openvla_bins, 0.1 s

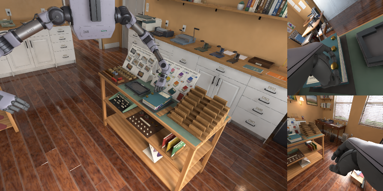R -592 54 827, 26 49 83, 91 18 -39, 14, tips 15 32 125, 22 62 125, 5 61 126, -11 40 66, -27 37 60. L 127 -36 1523, -8 82 57, 46 -48 75, 12, tips 15 -27 109, 22 -62 110, 5 -45 63, -12 -43 56, -28 -40 51. Base. Camera 867, 8 -82 -56

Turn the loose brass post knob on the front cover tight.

128 128 128 128 128 128 37 128 128 128 128 128 128 128 128 128 128 128 128 128 128 128 128 128 128 131 102 110 60 128 128 128 128 126 128 128 128 130 128 128 130 128 129 130 128 128 128
